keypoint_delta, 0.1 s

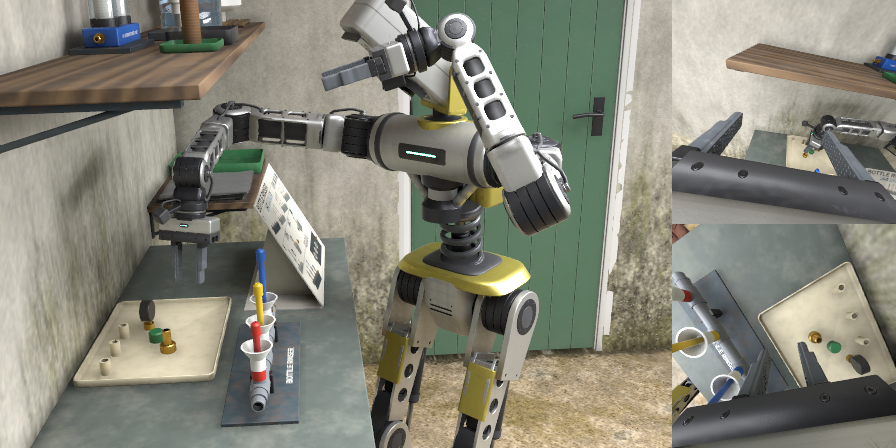R -314 552 1353, -8 98 -16, -97 -3 25, 38. L -14 148 1177, -96 28 -3, -2 5 100, 110. Base. Camera 1529, -1 32 95, 100 3 0

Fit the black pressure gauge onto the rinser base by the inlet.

R464510533505503515504503508 L500500500 B500500500
